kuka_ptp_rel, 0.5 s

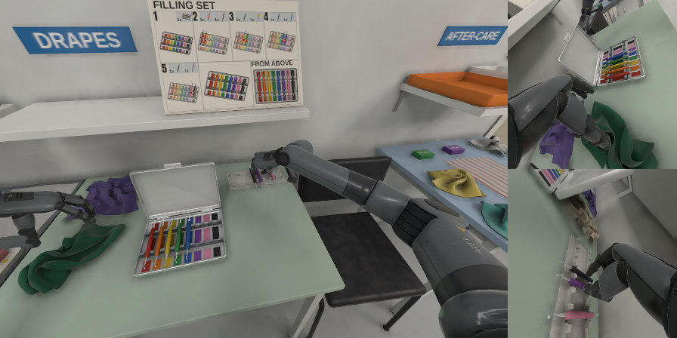R joints 53 47 -50 84 80 -38 -49, 731 -120 834, 50 4 -87, 23 96 18, 5, tips 16 31 123, 25 62 125, 6 44 75, -13 40 67. L joints -3 74 18 107 104 -81 -41, 478 429 911, -1 -1 -100, -58 82 0, 94, tips 17 9 123, 29 -102 125, 6 -102 125, -18 -102 121. Torso joints 554. Base. Head -8 38. Camera 136 -12 1322, 78 -11 -62, -14 -99 0

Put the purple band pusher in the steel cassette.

R: PTP_REL {A1 2.07, A2 -3.78, A3 0.38, A4 -7.43, A5 3.16, A6 -0.65, A7 -5.60}
R: GRIP(5.0)
L: GRIP(94.1)
